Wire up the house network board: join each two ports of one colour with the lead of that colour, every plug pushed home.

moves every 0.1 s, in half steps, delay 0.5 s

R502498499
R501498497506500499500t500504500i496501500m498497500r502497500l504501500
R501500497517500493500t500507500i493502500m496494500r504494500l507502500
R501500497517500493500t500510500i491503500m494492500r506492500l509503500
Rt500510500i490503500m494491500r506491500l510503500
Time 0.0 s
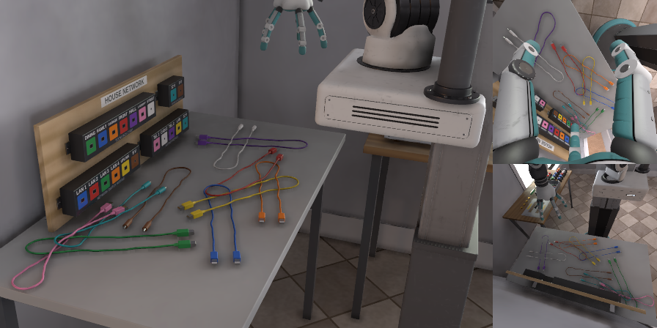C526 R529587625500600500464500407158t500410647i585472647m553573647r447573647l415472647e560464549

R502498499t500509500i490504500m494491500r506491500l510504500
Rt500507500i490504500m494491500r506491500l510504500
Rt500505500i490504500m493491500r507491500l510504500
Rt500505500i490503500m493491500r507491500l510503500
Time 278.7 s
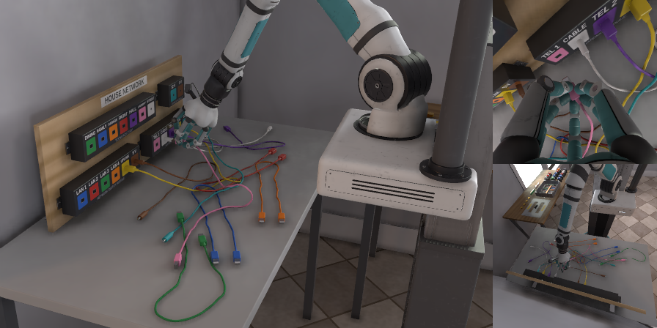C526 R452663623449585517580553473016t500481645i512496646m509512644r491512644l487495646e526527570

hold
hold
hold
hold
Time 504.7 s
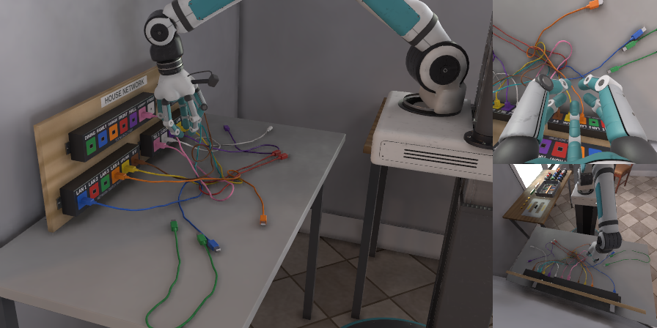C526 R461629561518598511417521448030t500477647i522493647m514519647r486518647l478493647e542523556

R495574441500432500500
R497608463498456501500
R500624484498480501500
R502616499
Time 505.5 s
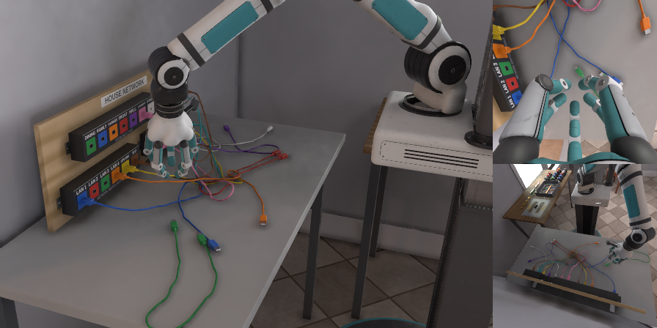C526 R456647531497598521518521404030t500477647i522493647m514519647r486518647l478493647e539530541

R501508502
hold
hold
hold
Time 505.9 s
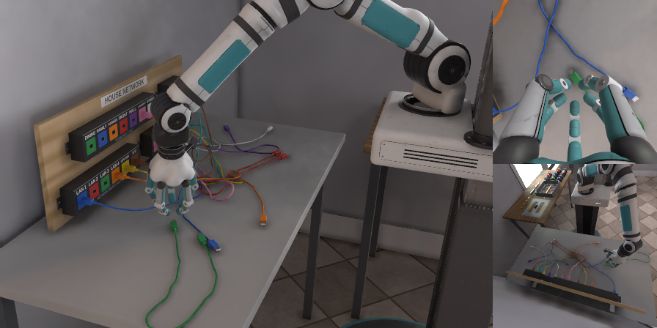C526 R456666531496598520519521404030t500477647i522493647m514519647r486518647l478493647e534539540

hold
hold
R507512505500498500500
R508528510500496500500
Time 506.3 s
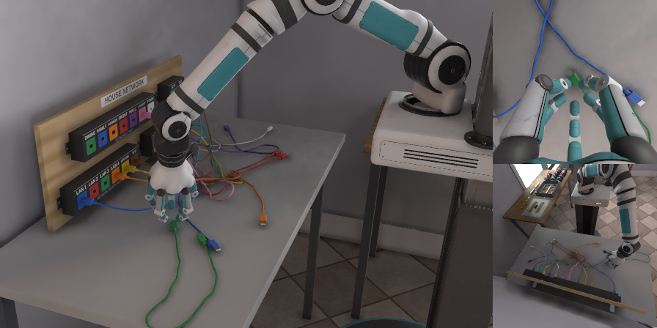C526 R456668531496598520519521404030t500477647i522493647m514519647r486518647l478493647e533540539

R505534513
R501530513496498500500
R501524511
R502518508496500500500
R501508502
R503504501
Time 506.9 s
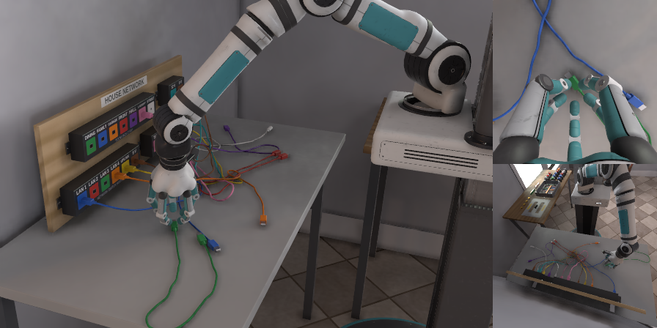C526 R457673533496598520520521404030t500477647i522493647m514519647r486518647l478493647e532542540

hold
Rt500501500
hold
hold
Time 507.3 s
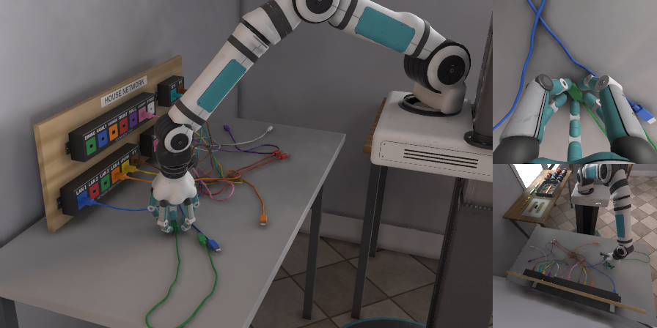C526 R457678534496598517521518404031t500477647i522493647m514519647r486518647l478493647e530545541

R503502498i497501500m498497500r502497500l504501500
R504504495i495502500m497496500r503496500l505501500
Rt500501500m497496500r503496500l505502500
Ri495502500m497496500r503496500l506502500
Ri495502500m500500499r500500499l506502500
Ri495501499l506502499
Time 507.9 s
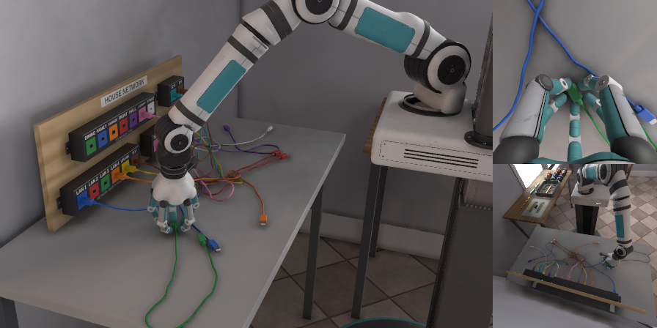C526 R457678534496598518521518404030t500476647i522493647m514518647r486518647l478493647e530545541

Rt500502499i494502499r500501499l506502499
R505502502t500507497i493502496m494493496r506493496l508502495
R504496500504500500500t500517492i480506487m486481488r514481488l521506486
R505486497510500501500t500525485i469509475m480472477r520473477l532509474
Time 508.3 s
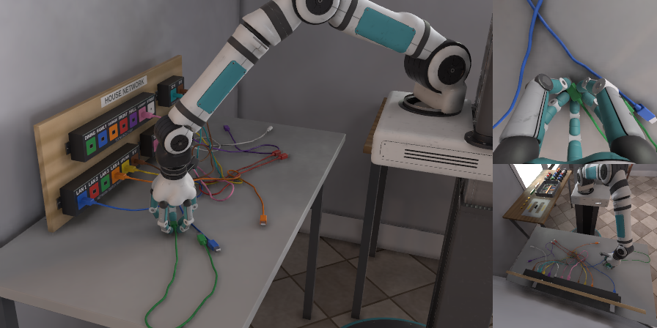C526 R457678533496598518521518404027t500475648i516495647m512516647r488515647l485495647e530545541

R504472495516500505500t500526484i466510471m479471474r521472475l534510471
R505466493519500505500i467511472m480474476
R504468491516500505500
R503476494513500502500m481475477
hold
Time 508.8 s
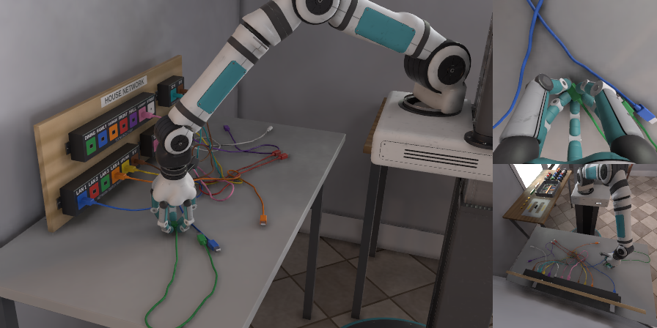C526 R457677534496598520521521404020t500481645i514495647m511513645r490513645l487496647e531545539

hold
R503498501
hold
hold
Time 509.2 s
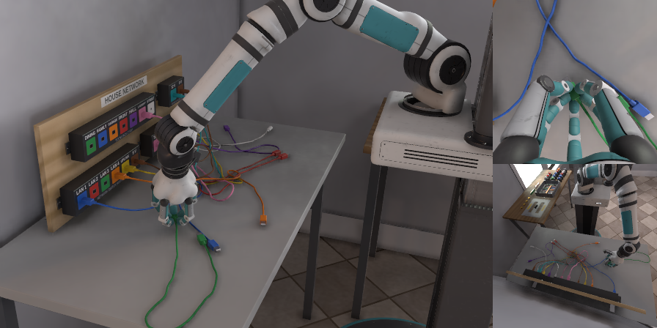C526 R457671532493594532520533408017t500481645i513495646m510512645r490512645l488495646e533542535

hold
Rt500523485r519476477
R504498503
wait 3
R499462503500496500500t500527480i463512464m478471470r522471470l538513463
R495432507503490501500t500528479i461513462m478470468r523470468l539513461
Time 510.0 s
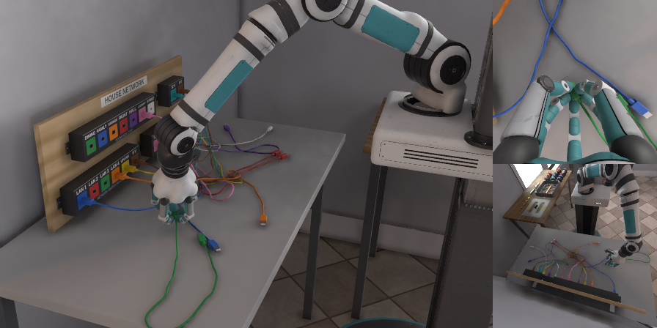C526 R457671532493594534520534408017t500481645i513495646m510512645r490512645l488496646e533542535

R481438527508466502500t500528480m476469466r524469466
R468468545512442505500
R456488552514432508500
R457500554515432510500
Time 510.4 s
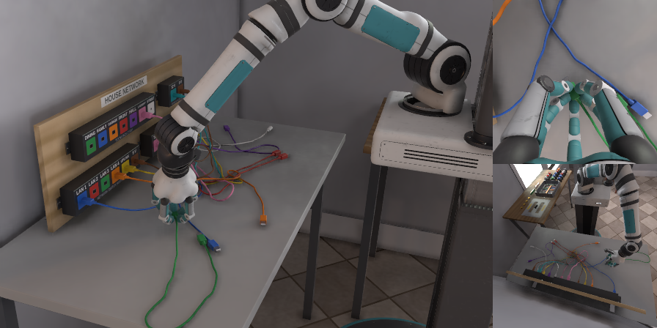C526 R457668532492594534521534408017t500481645i513495646m510512645r490511645l488496646e534540535

R457510554513432511500
R453516556510432513500
R438520557508438514500
R425522555506448510500
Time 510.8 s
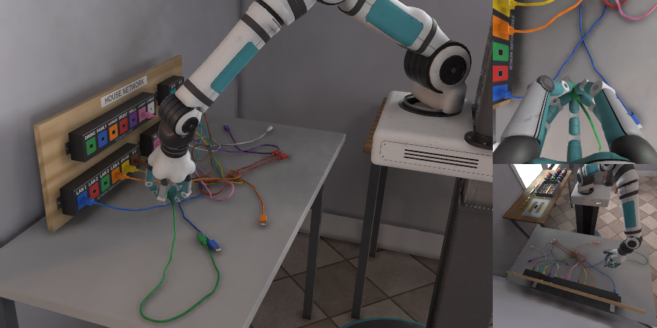C526 R450660540476591535550542425017t500481645i513495646m509512644r490511644l488496646e537534540

R426518544502470508500
R437512531500490504500
R457506517
R475502512
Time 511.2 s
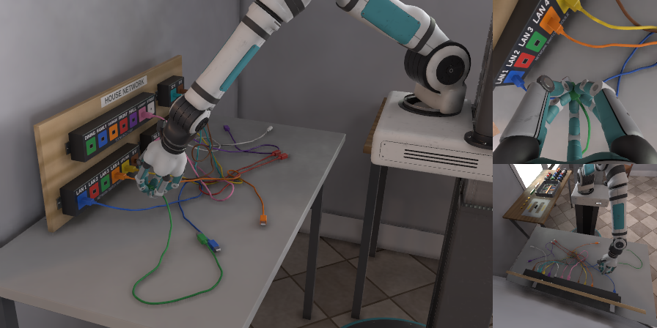C526 R437663552453585525575553461017t500481645i513495646m509512644r490511644l488496646e535534548

R488500507
hold
R501498502
hold
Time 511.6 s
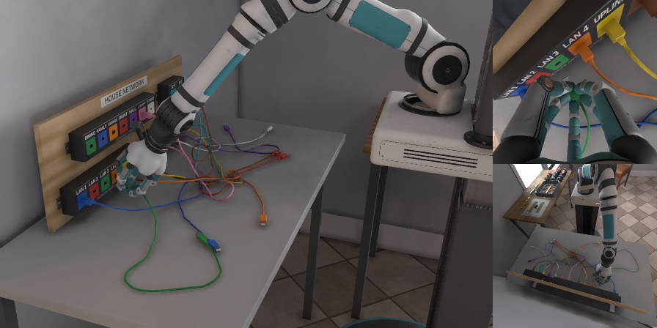C526 R423666558448584519579555472017t500481645i513495646m509512644r490511644l488496646e529543553

hold
R496496505500498500500
R488494507
R486496508
R491498505
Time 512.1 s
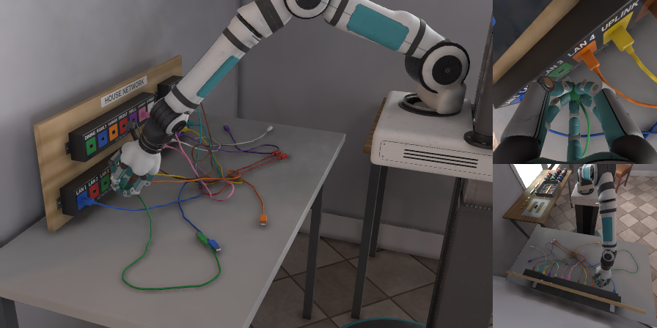C526 R421667559448583519578555472017t500481645i513495646m509512644r490511644l488496646e529544554

R495498503
R497496504
R496496505499500498500
R491496505498500497500
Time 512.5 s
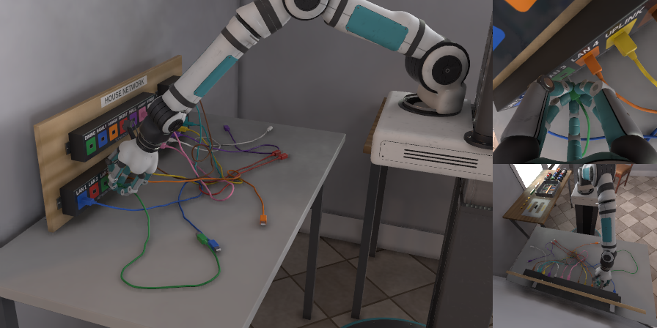C526 R419666560448583519579555472017t500481645i513495646m509512644r490511644l488496646e528546554

R490496506497500495500
R488496507497500495500
R491496505
R491498505499500498500
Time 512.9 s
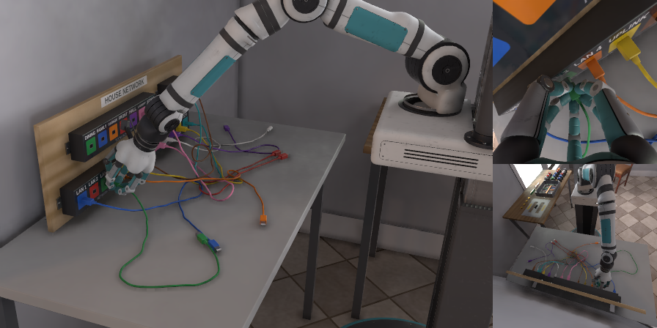C526 R418666561449584518579555472017t500481645i513495646m509512644r490511644l488496646e527547555

hold
hold
R497498504i462512463m477469467r523469467l539513462
R503498501t500521487i470510475m482476478r518476478l530510474
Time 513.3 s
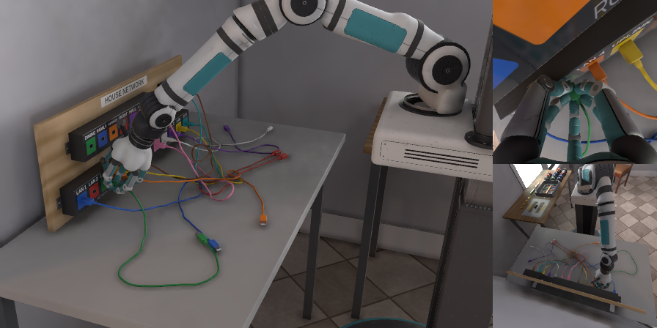C526 R417666561452586517581551471017t500481645i513496646m509512644r490512645l488496646e527548555

R505498502501500506500t500508496i491503492m494492494r507492494l509503492
R505500502504500511500t500497501i507498500m503505501r497506501l493498499
R505500502505500513500t500496501i509497500m504507502r496508502l490497500
R507500501505500513500t500495502i510497501m504507502r496508502l490496501
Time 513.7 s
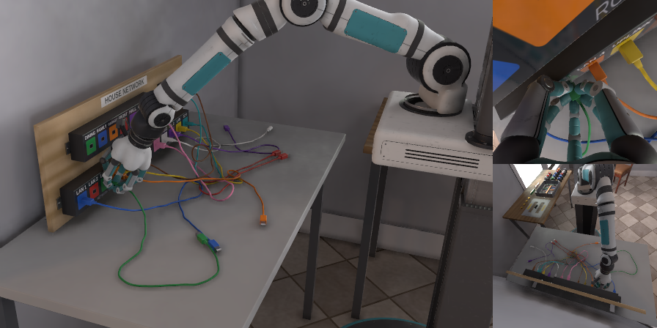C526 R417666561452586517581551471017t500481645i513496646m509512644r490512645l488496646e527549555

R507502501506500515500t500496502i507498502r497506502l493497502
R506500499506500515500i502499501m501502501r499502501l498499501
R506500499503500514500t500498501r500499500
R506500499503500514500t500499500i499500500m500499500
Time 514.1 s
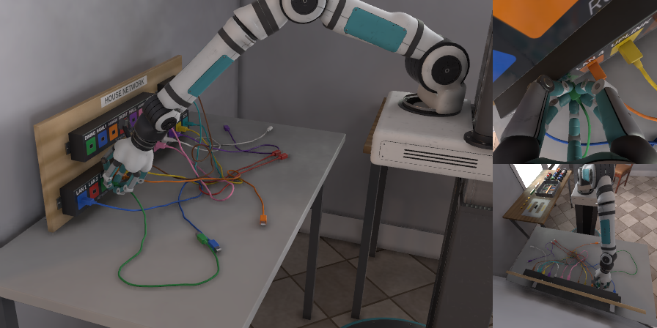C526 R417666561446582519577557473023t500479645i517495645m511515645r488515645l483495645e527547555

R507500501506500515500t500501500
R507500501506500515500t500502499
R507500501507500521500
R508502498508500527500
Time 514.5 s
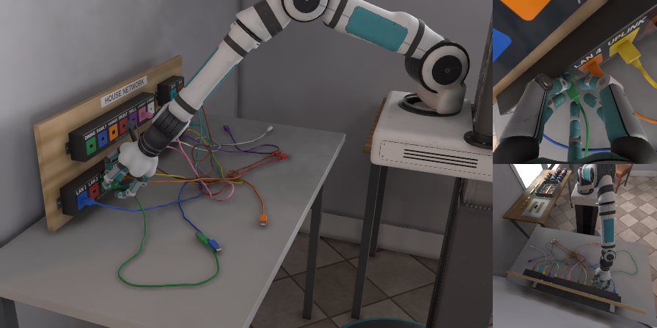C526 R417666561438575522571566475033t500476647i523492647m514520647r486520647l477492647e528546553

R507502496510500531500
R508502498512500534500
R509502500510500531500
R506500499
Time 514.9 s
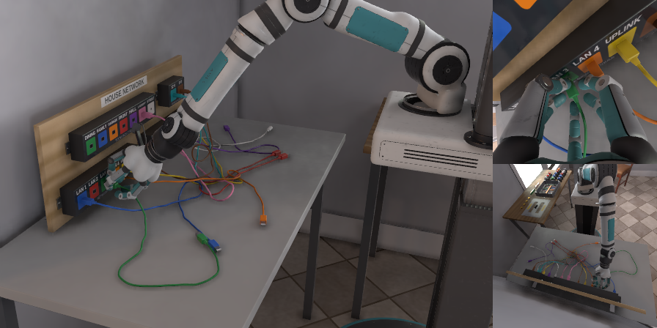C526 R418667561429566525562575478031t500477647i522492647m514519647r486519647l478493647e528546552

hold
hold
hold
Rt500503500i497501500m498497500r502498500l503501500
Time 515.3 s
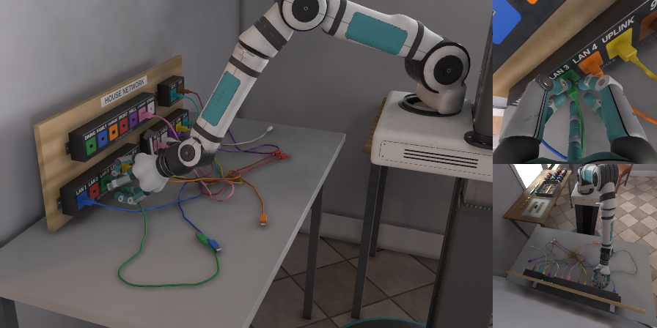C526 R419667560416546529543589485030t500477646i522492647m514519647r486519647l478493647e526552549

Rt500505500i495502500m497496500r503496500l505502500
R503496501501500502500i495502500m497496500r503496500
Rt500505500i495502500m496496500r503496500l505502500
Rt500505500i494502500m496496500r503496500l505502500
Rt500505500i494502500m497496500r503496500l505502500
Rt500505500i494502500m497495500r504496500l506502500
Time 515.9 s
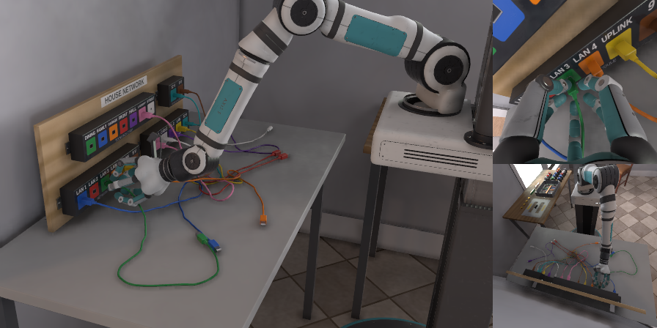C526 R419667560415544530542590485026t500479646i521493647m513517647r487517647l479493647e526552549

Rt500499499i498501499m497495499r504495499l501500499
Rt500499500i499500499m496495500r504495500
Rm499499499r502497499
Rt500515493i479507487m489485488r511485488l521506488
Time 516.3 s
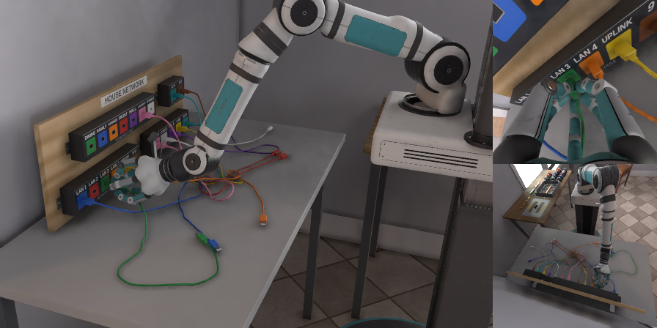C526 R419667560415544530541590486015t500485647i515495647m509513647r490513647l484495647e526552549

Rt500516492i478507487m489485487r511485487l522507488
Rt500516491i478507486m489485487r511485487l522507487
Ri478507486m489484487r511484487l522506487
Rt500516491i477507485m488483486r512483486l523506485
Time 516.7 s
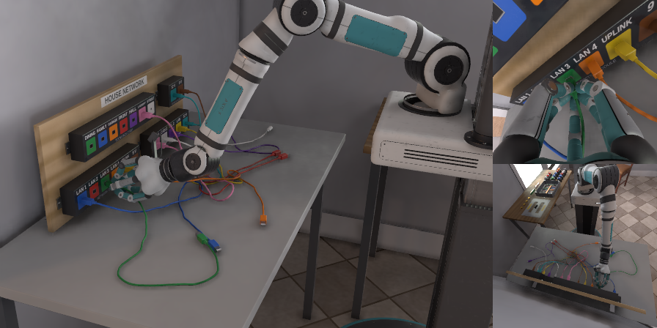C526 R419667560415544530541590486010t500484647i515495648m507509648r493509648l484495647e526552549

R499498503t500516490i476507484m488482485r512483485l524507484
R496496505t500517490i475507483m487481484r513482484l525507483
R490496506t500518489i474507482m487480483r514481483l526507482
R482494508t500518488i473508480m486480482r514480482l527507481
R476492511t500519488i472508480m486479481r515479481l528507480
R468490513t500519487i471508478m485478480r515478479l529507479
R461488517t500519487i470507477m485477479r516477478l530507478
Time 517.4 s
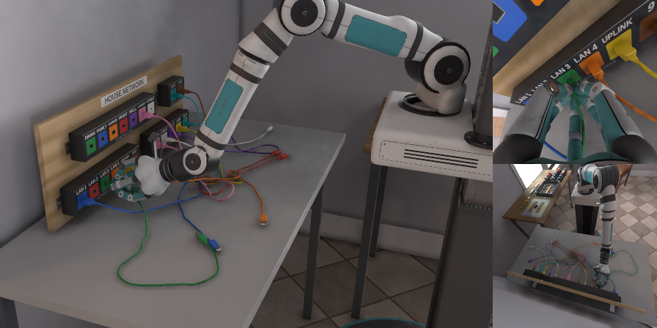C526 R419667560415544530541590486006t500487646i513497647m505508646r494508646l487497647e526552549

R463490516t500520486i469508476m485476479r516476478l530507477
Rm484475478r517475477l531507476
Rt500520486i468508474m484474477r517474476l532507475
Rt500521485i467508473m483474476r518474475l533507474
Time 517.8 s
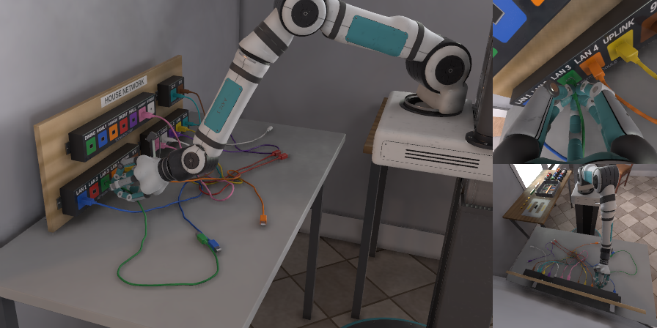C526 R418666561415544530542590486005t500488646i513498647m504509645r495509646l487498646e525553549

Rt500522485i466508472m483473475r518473474l534508473
R468492513t500520486i468507475m484475478r517475477l531507476
R478494510t500509493i482503487m493486489r508486488l518503487
R488496507t500494499i501497497m504502499r497502498l500497497
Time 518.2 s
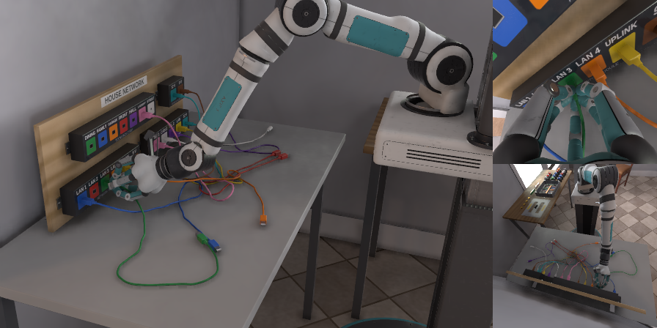C526 R418666561416546530543589486005t500489645i512499646m504509645r495510645l487498646e525553550

R499498503t500488502i509494500m509509502r492509501l491494501
R507498501t500487502i510494501m511511503r491510502l491494501
R509496500t500490503i510494502m511511504r491510503l491494502
R514492497t500497501i505498501m504504501r497504501l496498501
R519490494i501500500l499500500
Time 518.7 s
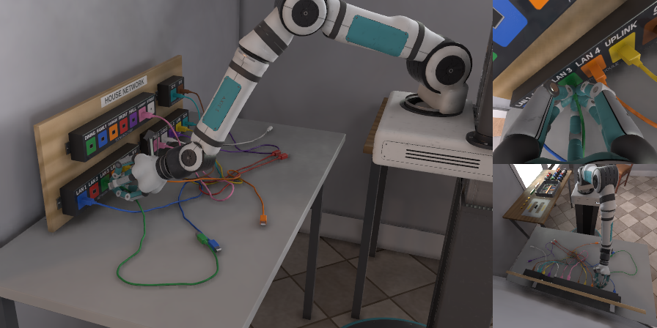C526 R417666561416545530542589486007t500488644i513498646m504509644r494510645l486498645e525553550

R527480492497500490500t500502500i499501500m498498500r501499500l501501500
R537456489489502472500
R545434486486500462500m499499500
R546420484487500468500
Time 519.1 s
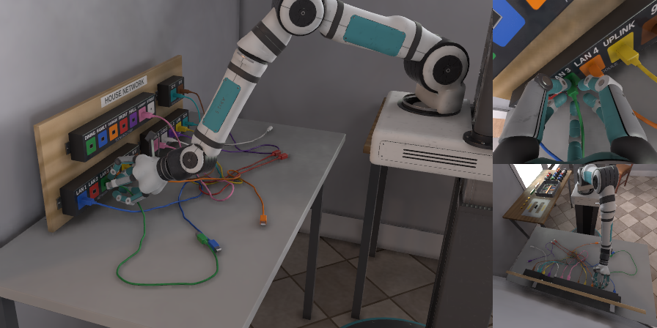C526 R418666561415544530541590486034t500475647i523492647m515520647r485520647l477492647e526552549

R543412487491500475500
R543402490495502482500
R546392497497506490500
R561406519495522491500
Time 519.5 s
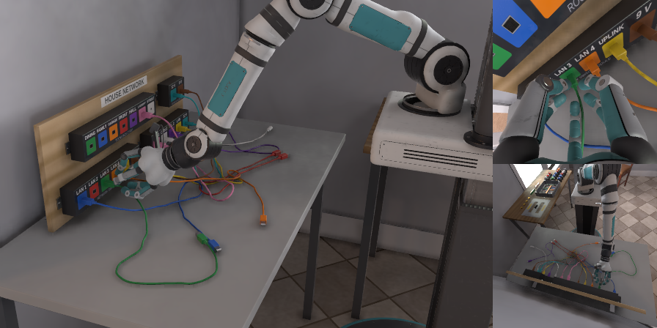C526 R426658558424559527555581480030t500477647i522493647m514519647r486519647l478493647e532538549

R575432548494538490500
R584462568492548486500
R586484580490556485500
R587496587490562485500
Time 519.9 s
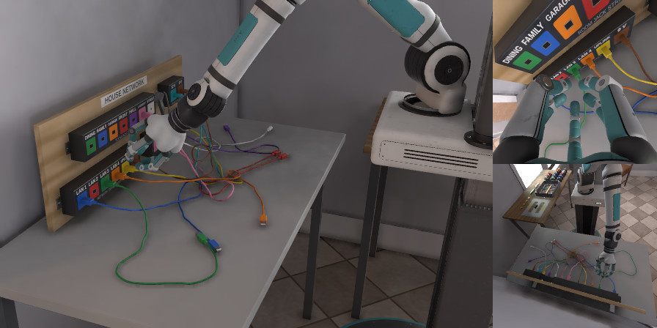C526 R436638555432569526565572476030t500477647i522493647m514518647r486519646l478493647e547520550

R590498587489562488500
R588498588487562489500
R589498590485562490500
R589498590483562491500
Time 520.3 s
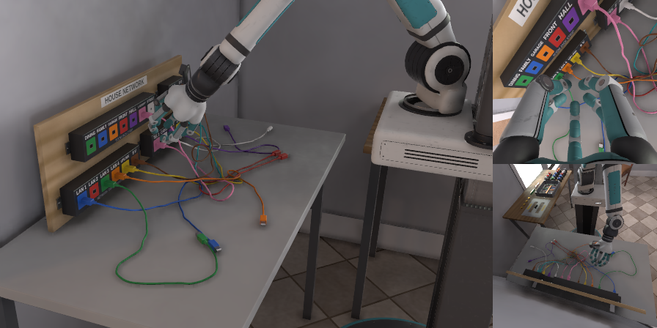C526 R453629569450576541558565450030t500477647i522493647m514518647r486519646l478493647e558510553

R589498590483562494500
R589498590484562495500
R589498590485562497500
R587498591484560500500
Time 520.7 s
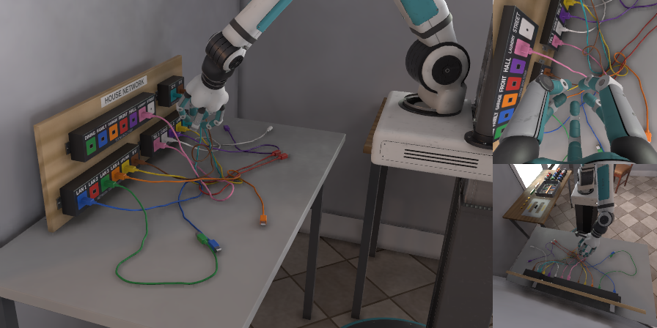C526 R472629588477584549534554423030t500477647i522493647m514518647r486519646l478493647e562507559

R587498591483560503500
R589496590484560504500
R588498588485560506500
R587508587486558508500
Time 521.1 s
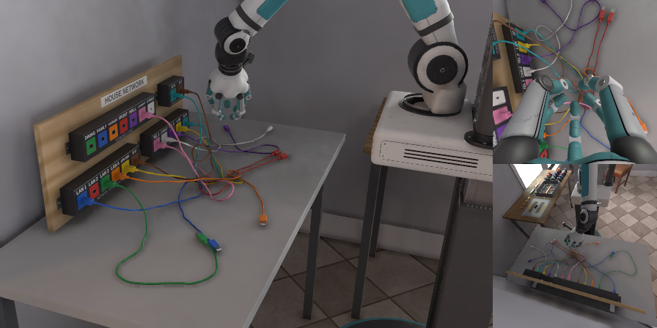C526 R491629607501590543496543410030t500477647i522493647m514518647r486519646l478493647e566505567

R586520585489556509500
R568550570492546507500
R546586545496530505500
R523610521497516502500
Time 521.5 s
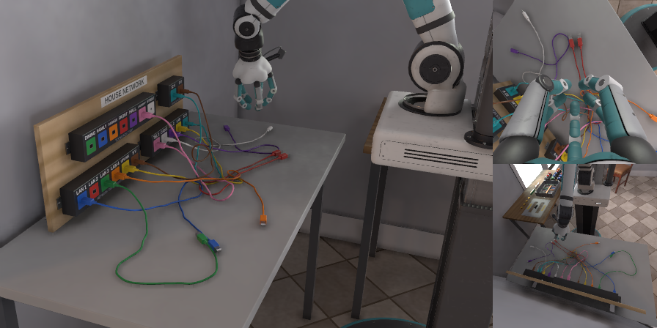C526 R510629626514595527454530416030t500477647i522493647m514518647r486519646l478493647e573503577

R508618507
R503604501
R501580497
R501552497
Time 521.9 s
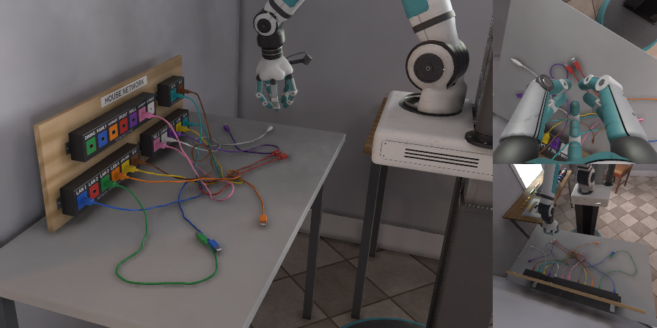C526 R525640641516598514427521435030t500477647i522493647m514518647r486519646l478493647e572507588

R502534499
R502518499
hold
hold
